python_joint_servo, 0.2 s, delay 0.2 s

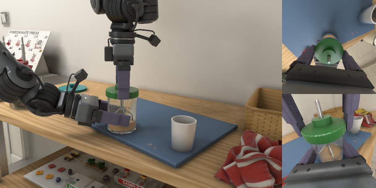R joints -9 -7 -27 43 -25 29 150, 281 135 53, 60 77 -23, 79 -62 0, 81. L joints -9 11 -19 100 -72 -82 -38, 279 133 123, 0 0 -100, 76 -65 0, 87. Torso joints 728. Base. Camera 724 -308 275, -63 74 -25, 75 66 3
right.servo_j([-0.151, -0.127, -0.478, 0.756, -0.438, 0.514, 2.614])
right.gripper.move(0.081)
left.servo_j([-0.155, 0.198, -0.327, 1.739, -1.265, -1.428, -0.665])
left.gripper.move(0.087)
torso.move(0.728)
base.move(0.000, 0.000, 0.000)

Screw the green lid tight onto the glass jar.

right.servo_j([-0.156, -0.124, -0.477, 0.769, -0.440, 0.506, 2.615])
right.gripper.move(0.062)
left.servo_j([0.025, 0.362, -0.589, 1.705, -1.418, -1.253, -1.150])
left.gripper.move(0.070)
torso.move(0.727)
